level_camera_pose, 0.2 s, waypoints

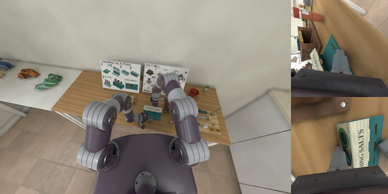R 93 823 463, 2 100 -10, -19 -9 -98, 0. L 54 838 338, 78 60 19, -57 80 -17, 0. Base. Camera 853, 0 82 57, 100 0 0
R523706366502600490481491402000 L513709335578560519443580483000 B500500500

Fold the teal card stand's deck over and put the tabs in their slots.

R523708366502600492481493402001 L513712334576562518441578481001
